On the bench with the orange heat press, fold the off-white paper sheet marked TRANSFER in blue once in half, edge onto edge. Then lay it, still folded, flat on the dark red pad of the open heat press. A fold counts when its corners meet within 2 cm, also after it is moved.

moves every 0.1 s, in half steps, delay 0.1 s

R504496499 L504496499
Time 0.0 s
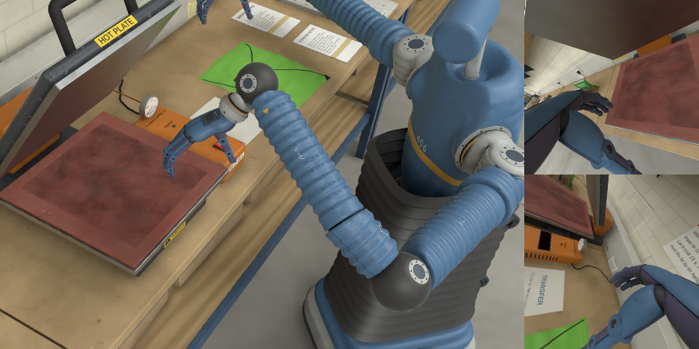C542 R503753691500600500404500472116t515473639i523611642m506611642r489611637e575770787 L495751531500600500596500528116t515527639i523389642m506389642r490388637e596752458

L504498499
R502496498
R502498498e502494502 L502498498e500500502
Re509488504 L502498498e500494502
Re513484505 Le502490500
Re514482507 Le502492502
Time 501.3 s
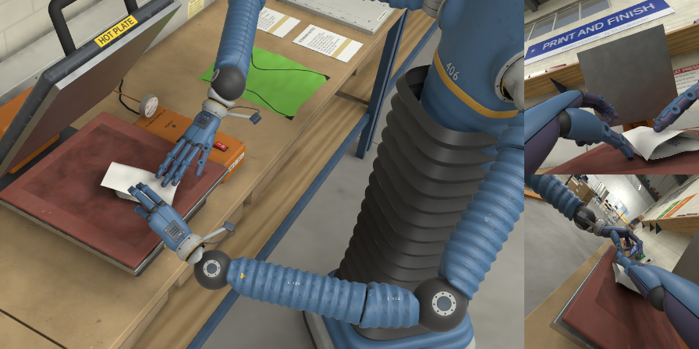C542 R491793568489598481449478417029t562620584i527661611m504668623r481663612e529728719 L465781528442529577552585507056t515494644i523423643m506423642r491469571e626782469

Lt499502499
hold
L502494500
R502494502 L501488494
R502492502 L505484483
R502492502 L517482472t501500500
R502492502 L527482464
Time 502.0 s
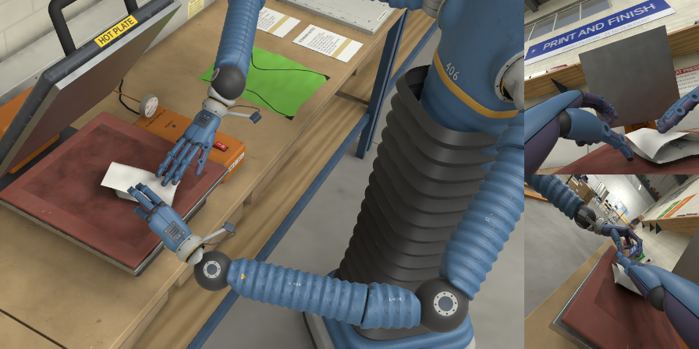C542 R491792568489598481449478417029t562620584i527661611m504668623r481663612e529728719 L465779526442529577552585507057t514494643i523423643m506423642r491469571e626780468

R502492502 L535484460
R502490502 L542486465500494502500
R502490502 L553488471503484504500
R502490502 L561492479506476507500
R503490504 L566492484506472509500
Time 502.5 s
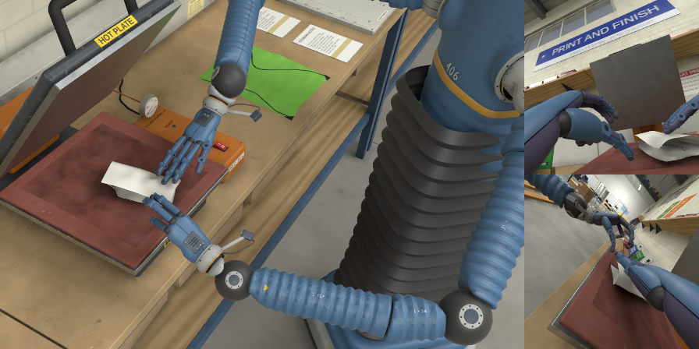C542 R491790568489598481449478417029t562620584i527661611m504668623r481663612e529727719 L477776515434526571549586514056t515494644i523423643m506423642r491469571e642785463

R501488504 L553494491506478507500
R501488504 L527494494503488504500
R501486506
R504482509502500500500 L498498502500500500500
R509472514505500497500
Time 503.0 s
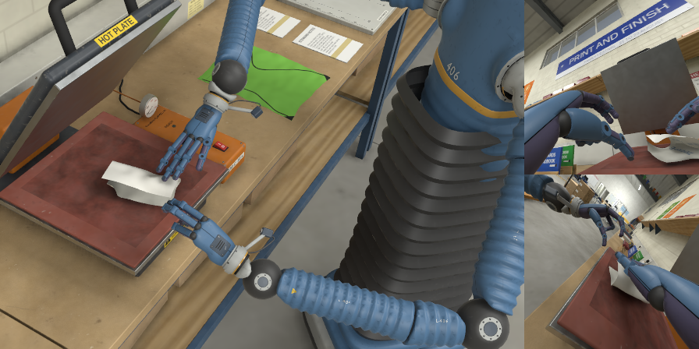C542 R491788569489598481449478417029t562620584i527661611m504668623r481663612e529726719 L483775513426522564545587521056t515494644i523423643m506423642r491469571e652794467

R515466521509500496500
R517462525511500494500
R517462525513500493500 L502496502
R516462525512500491500 L502496502
R515464523512500491500
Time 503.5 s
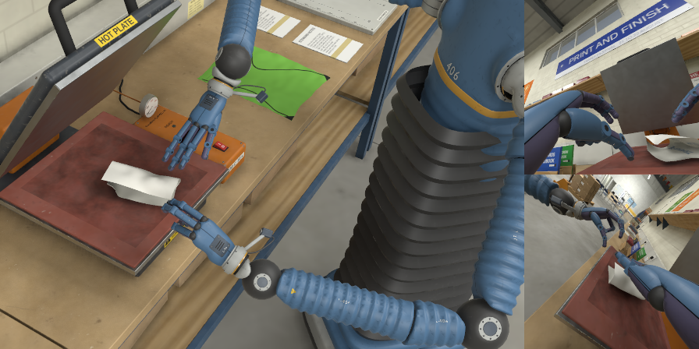C542 R495780574493599490448488415029t562620584i527661611m504668623r481663612e529717721 L483776513426522564545587521056t515494644i523423643m506423642r491469571e652794466

R512470520509500494500
hold
hold
hold
R496514499495496503500
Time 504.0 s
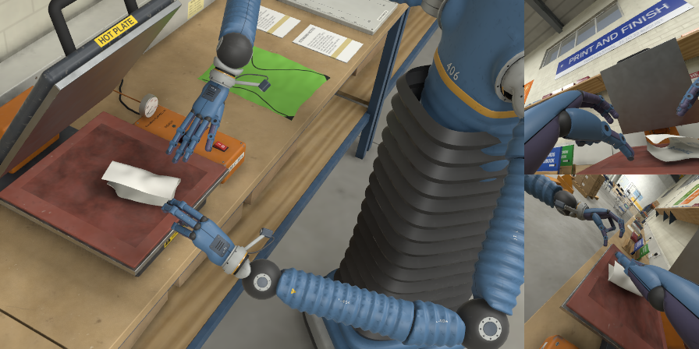C542 R497776578497600495448494415029t562620584i527661611m504668623r481663612e529712722 L483776513427523564545587521056t515494644i523423643m506423642r491469571e652794466

R487530497487490507500
R483540497481488508500
R483538497481488508500
R483538497482488510500
R483538495482488510500
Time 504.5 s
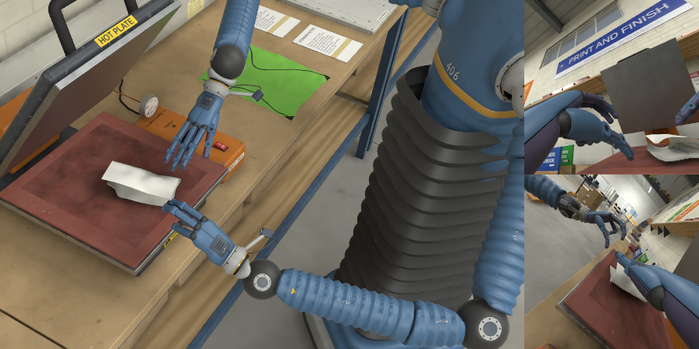C542 R492785575491598481458479412029t562620584i527661611m504668623r481663612e531722726 L483775513426523564545587521056t515494644i523423643m506423642r491469571e652794466

R483540495481488508500e505532503
R485538495483488508500e504528501
R489530496489492506500
R496522499495496503500
R500516500
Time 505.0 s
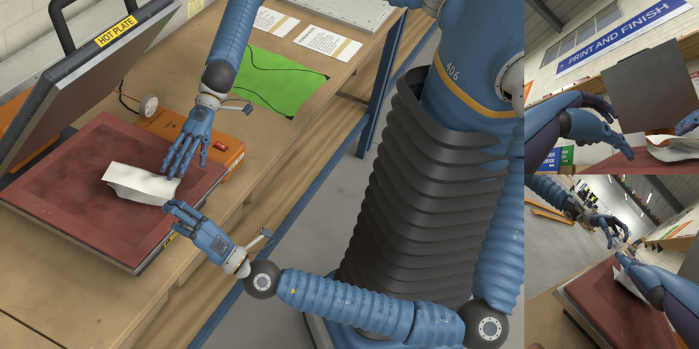C542 R488795573488594469467466412029t562620584i527661611m504668623r481663612e533729727 L483775513427523564545587521056t515494644i523423643m506423642r491469571e652794466

R502514500
R502510500
R502508500
R502506500
R502506500
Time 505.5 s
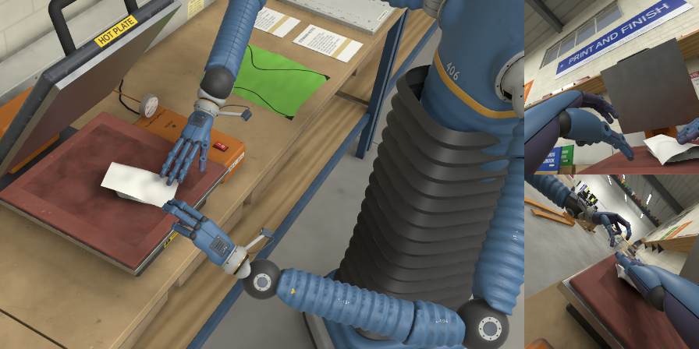C542 R488798573488594469467466412029t562620584i527661611m504668623r481663612e533731727 L483776513427523564545587521056t515494644i523423643m506423642r491469571e652794466

R502506500
R502506502
hold
R500498502
hold
hold
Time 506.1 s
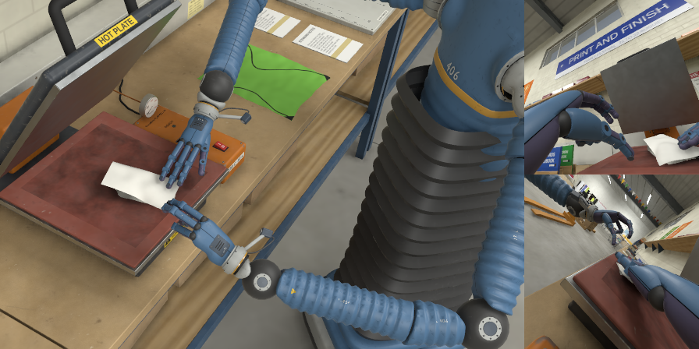C542 R488800572488594469467466412029t562620584i527661611m504668623r481663612e533732726 L483775513427523564545587521056t515494644i523423643m506423642r491469571e652794466

R503500504
R503502504
R503502504
R503502504
R503502505
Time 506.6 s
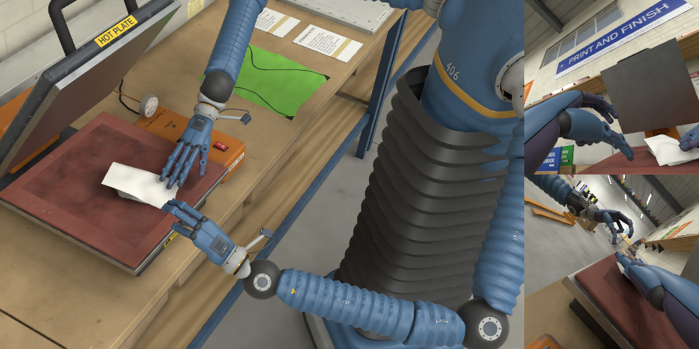C542 R488801573488594469467466412029t562620584i527661611m504668623r481663612e533733726 L483776513427523564545587521056t515494644i523423643m506423642r491469571e652794466

hold
R503500504m500499501
R503502504m500504495
hold
Rm500506492
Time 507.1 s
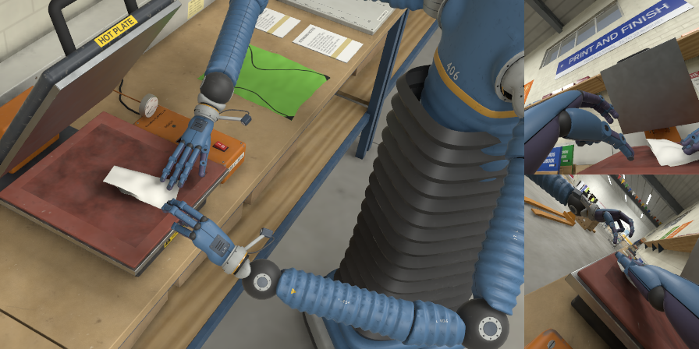C542 R489802573488594468467466412029t562620584i527661611m504668623r481663612e533733727 L483775513427523564545587521056t515494644i523423643m506423642r491469571e652794466

Rm500501498
Rm500500499
Rm500499500
Rm500506492
Rm500507490
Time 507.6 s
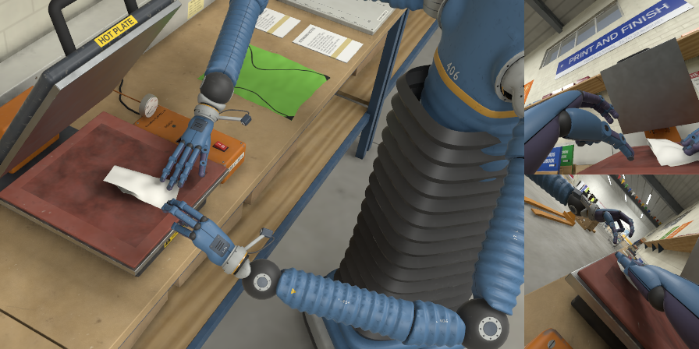C542 R489802573488594468467466412028t562620584i527661611m504667625r481663612e533734727 L483775513427523564545587521056t515494644i523423643m506423642r491469571e652794466

R502496502m500508488
R502492500m500500498
R502490500m500501498
R502490500
R502490502m500501499
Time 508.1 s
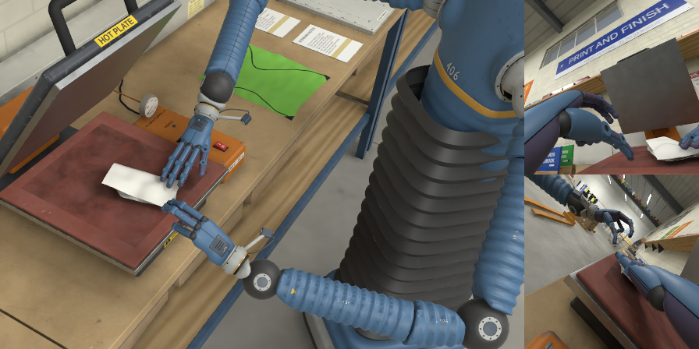C542 R489801573488594469467466412031t562620584i527661611m504672618r481663612e533733727 L483776513427523564545587521056t515494644i523423643m506423642r491469571e652794466

R502490502
R502490500
R502490500
R502490502
R500490502
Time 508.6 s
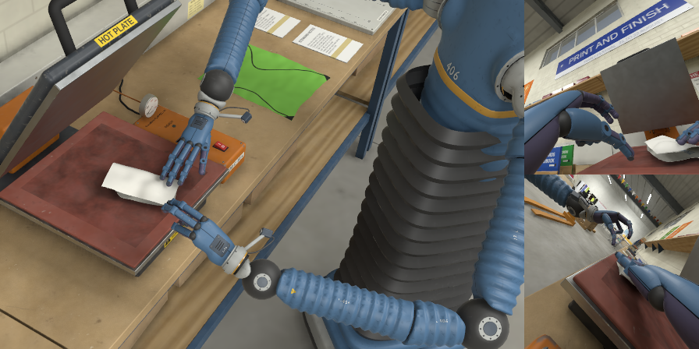C542 R489799573488594469467466412031t562620584i527661611m504672617r481663612e533732727 L483776513427523564545587521056t515494644i523423643m506423642r491469571e652794466

R500490502
R502490502
R502490502
R502490502
R502488502
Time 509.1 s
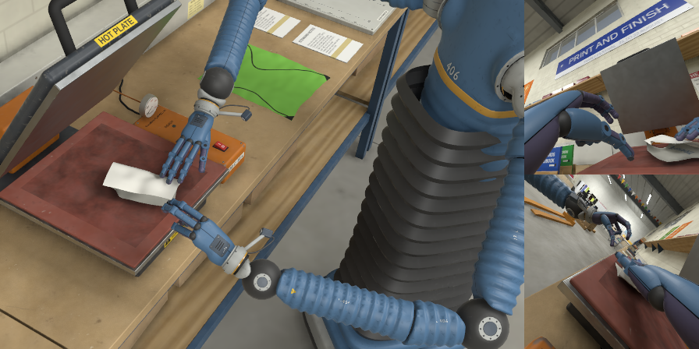C542 R488798573488594469467466412031t562620584i527661611m504672617r481663612e533731727 L483776513427523564545587521056t515494644i523423643m506423642r491469571e652794466

R502488502
R502486502
R502486502
R502486502
R503486504
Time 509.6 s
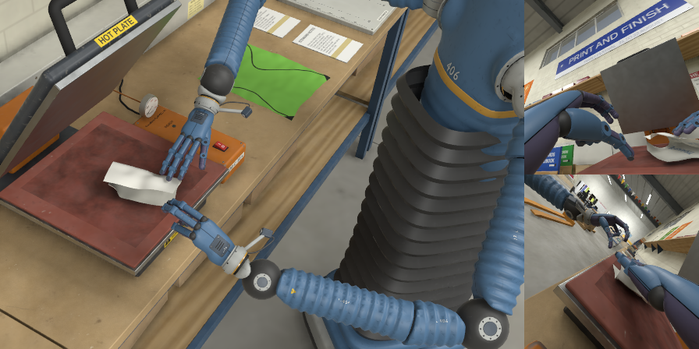C542 R488795573488594469467466412031t562620584i527661611m504672617r481663612e533729727 L483776513427523564545587521056t515494644i523423643m506423642r491469571e652794466

R504480507502500498500
R505472513505500497500
R506464519509500496500
R507460523513500495500
R507458523513500495500
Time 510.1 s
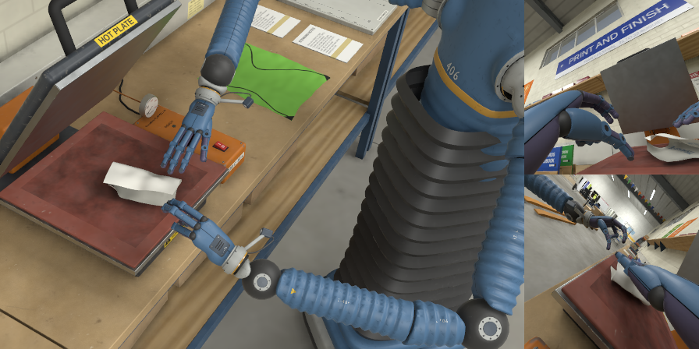C542 R489789576490596473466471410031t562620584i527661611m504672617r481663612e532724728 L483775513427523564545587521056t515494644i523423643m506423642r491469571e652794466

R507460523513500495500
R507462523515500495500
R507460523515500495500e498458498
R506466519511500496500e497464495
R504478511
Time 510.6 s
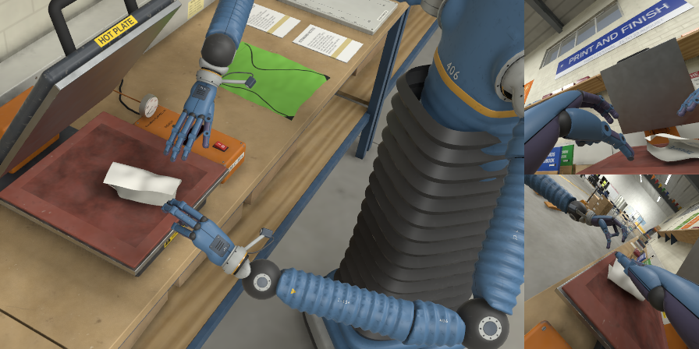C542 R491780582495599486465485408031t562620584i527661611m504672617r481663612e532713729 L483775513427523564545587521056t515494644i523423643m506423642r491469571e652794467

hold
hold
hold
hold
R517504513509512496500 L497476533497494496500
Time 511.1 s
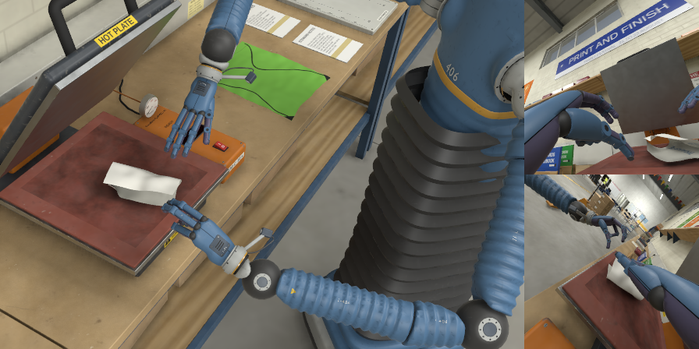C542 R491778583495599487465486407031t562620584i527661611m504672617r481663612e532710730 L483775513427523564545587521056t515494644i523423643m506423642r491469571e651794466

R534510524519524492500 L493454563497488495500
R540514526524526489500 L490446578494488493500
R534518524524524489500 L483454573494490493500
R520524508522516489500 L469470558497494496500
R507530492518506490500 L458490544
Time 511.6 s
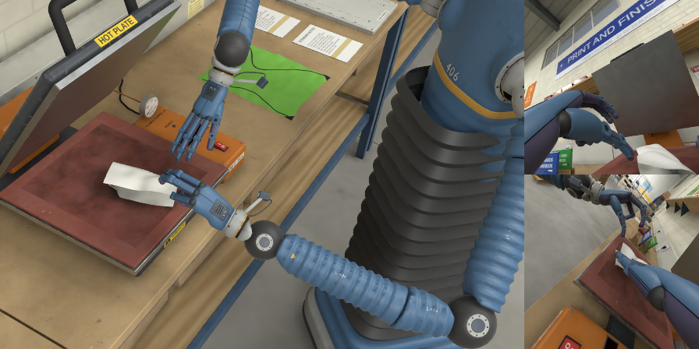C542 R499784589504600506447507416031t562620584i527661611m504672617r481663612e530706725 L479766529423529556547585522056t515494644i523423643m506423642r491469571e644798472

R500524482512502491500 L463502528
R500516482509500494500 L475508519
R501506484504500499500 L490512510
R501500485 L499514504
R499496486 L502516500
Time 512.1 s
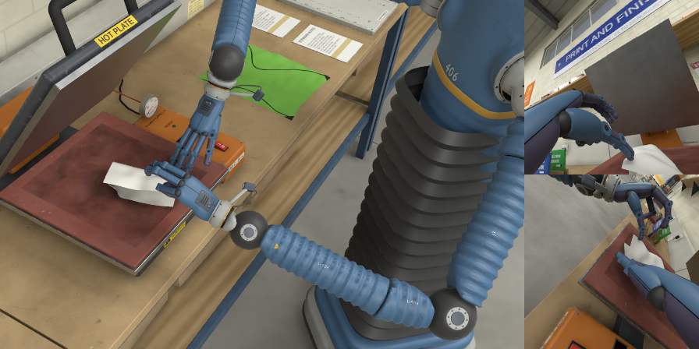C542 R499788585508599513447516417031t562620584i527661611m504672617r481663612e527707717 L472769534423529556547585522056t515494644i523423643m506423642r491469571e639800477

R499498488 L502514498
R498498492 L501514496
L499512496
R502496502 L499510494
L501508494
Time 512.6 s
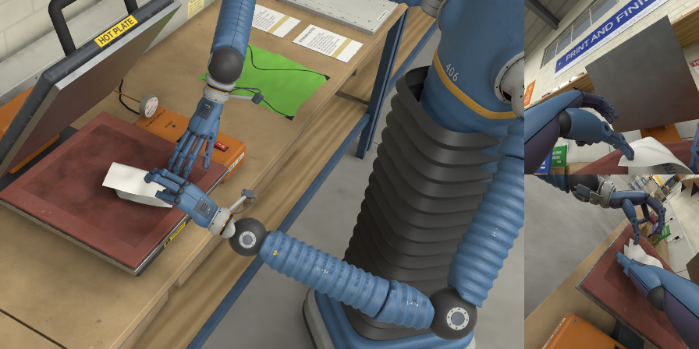C542 R498788583508599513447516417031t562620584i527661611m504672617r481663612e527707715 L472774532423529556547585522056t515494644i523423643m506423642r491469571e639801478

L501506494
L500506492
L499506494
L499506496
L502504498
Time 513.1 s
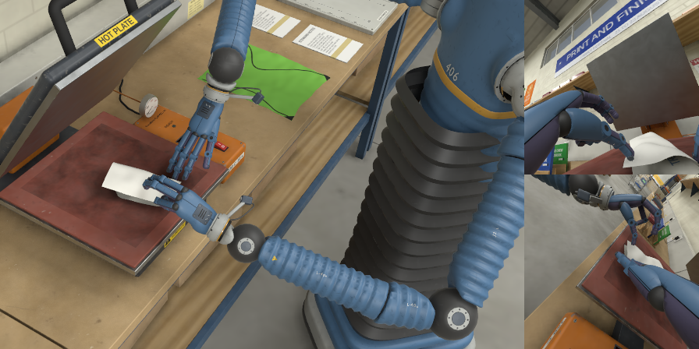C542 R498788583508599513447515417031t562620584i527661611m504672617r481663612e527707715 L471776530423529556547585522056t515494644i523423643m506423642r491469571e640801478

L502502500
L503498504
L504494507
L504492507
L504494509
